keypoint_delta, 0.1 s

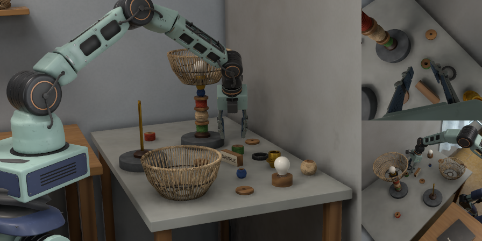R 151 524 1943, 3 87 48, 100 0 -8, 56. Base. Camera 1350, -1 24 97, 100 4 0

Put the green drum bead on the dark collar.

R511501504504499501504498499 B500500500
